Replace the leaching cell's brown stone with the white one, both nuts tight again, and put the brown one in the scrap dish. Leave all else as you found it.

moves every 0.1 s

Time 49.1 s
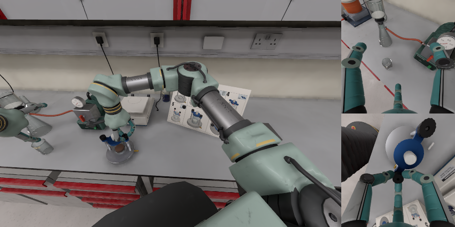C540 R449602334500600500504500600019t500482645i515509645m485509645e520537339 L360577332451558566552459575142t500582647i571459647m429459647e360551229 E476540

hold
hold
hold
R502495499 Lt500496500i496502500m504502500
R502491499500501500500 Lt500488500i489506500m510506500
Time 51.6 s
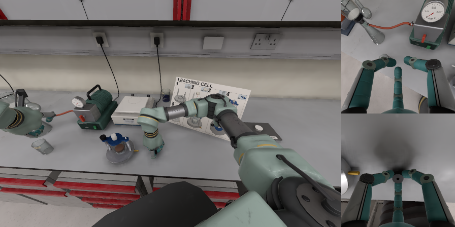C540 R481632331500600500586500450021t500481646i516509646m485509645e550569344 L373582334461573556579494562016t500522644i512493641m488493641e363544239 E476540

Rt500498500i502501500m498501500 L569517507454557514500
R501497499t500497500i502501500m497501500 L571515504456561511500
R501492499 L572513502459564507500t500504502
R500483499t500498500i502501500 L572511500462566503500m498499501
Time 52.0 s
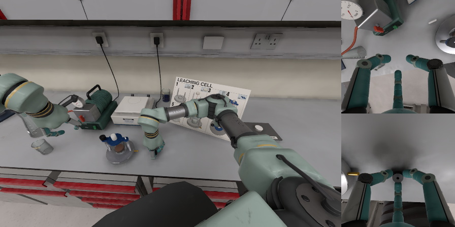C540 R481632331500600500586500449026t500478646i518510646m482510645e550569344 L395589335479592533597524496041t500529646i524486646m476486646e371534255 E476540

R501468499t500498500i503502500m498502501e497485502 L571509499466566499500
R501454499m497502501 L568507497471563495500
R501440499t500498500 L555504496477552494500
R501432498t500499501i501501501m497501501 L541501496484539494500
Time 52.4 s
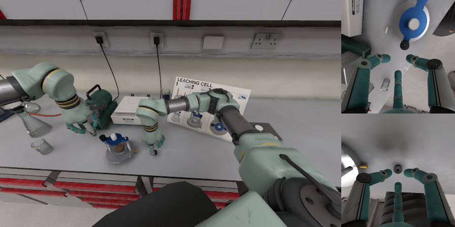C540 R481620331500600500586501449032t500476646i521512646m480512646e550562344 L417592334495600508569509428042t500529647i525486646m475485647e383529269 E476540

R500429498m498501501 L524500497491523496500
R500431498
R500443498 L503500498499504499500
R500457498
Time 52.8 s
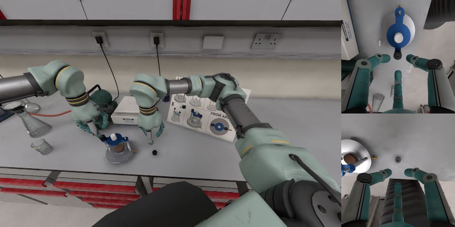C540 R481598331499600501586501449034t500475647i522512647m478512647e550547345 L423592333500600500553501416042t500529647i525486646m475485647e386529273 E476540

R500475498 L500499499
hold
hold
hold
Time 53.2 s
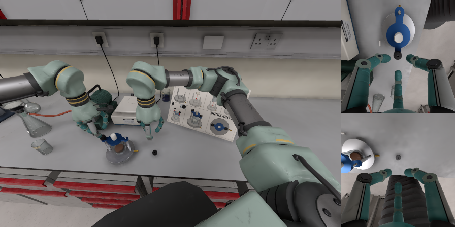C540 R481592331500600500586500449034t500475647i522512647m478512647e549543344 L423592333500600500553500415042t500529647i525486646m475485647e387529273 E476540

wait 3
R501498499 L500499498
R501498498
hold
L500499498
hold
hold
L500503499t500497499i498501500m502502499
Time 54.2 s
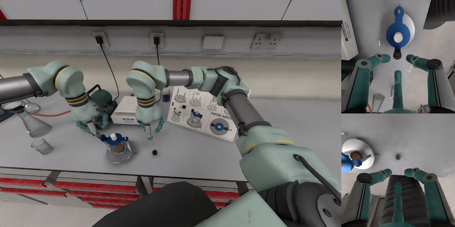C540 R481592330500600500586500449034t500475647i522512647m478512647e549543344 L423592333500600501553501415042t500529647i525486646m475485647e386529272 E476540

L500508499t500493498i493504498m508505497
L501516500t500497499i498501499m503502499
L501521500t500494498i492504497m508504497
L501523500t500503501i503498502m497498502
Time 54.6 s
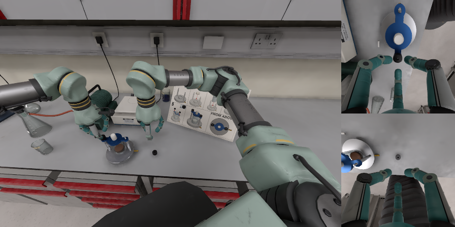C540 R481592330500600500586500449034t500475647i522512647m478512647e549543344 L423598333500600500553500415028t500523645i519489644m481489644e386531273 E476540

L501521499i503498502
L500515499500500500500
L500510499t500497501i497501501m502501501
L500505499i496502500m504502500
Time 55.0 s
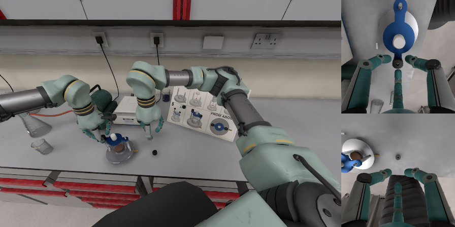C540 R481592330500600500586500449034t500475647i522512647m478512647e549543344 L423603333500600500553500415034t500525647i522487647m479488647e386535274 E476540

L501502499t500495500i495503500m505503500
L501501499t500495500i495503500m505503500
L501500499500496500500t500497499i496502499m503502499
L500499499500475500500t500493497i491505496m508505496
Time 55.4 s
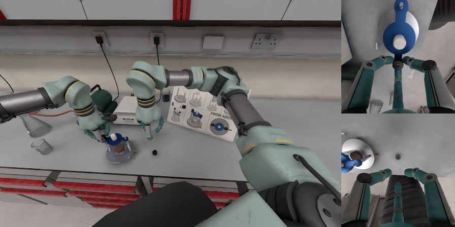C540 R481592330500600500586500449034t500475647i522512647m478512647e549543344 L423604334500600500555500417024t500520646i517490647m483490646e386536274 E476540

L500499499500451500500t500490496i487508493m513507493
L500498498500432500500t500492497i489506495m510506495
L500498498500423500500m508506496e499515503
L501498498500421500500t500492496i488505494m509507495
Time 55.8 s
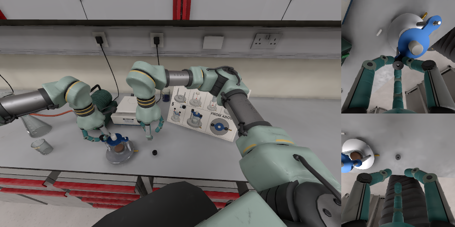C540 R481592330500600500586500449034t500475647i522512647m478512647e549543344 L423604334500600500596500474020t500519646i517492646m485491645e385538274 E476540

L501498499500420500500t500490496i486506493m511508494
L500498499500420500500t500489495i484506492m512509493
L500498499500420500500
L500498499500419501500
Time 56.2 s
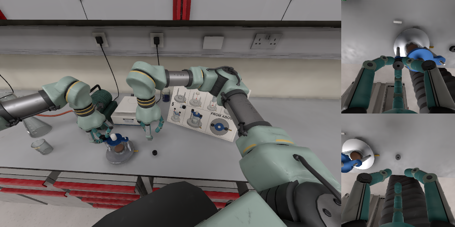C540 R481592330500600500586500449034t500475647i522512647m478512647e549543344 L423604334500600500581500558020t500518646i515491646m485492645e384543274 E476540

L500498498500419501500
L500498498500419501500e501516503
L500498498501428500500t500492497i489505495m510506495
L500496499500469500500t500497499i496502499m504502499
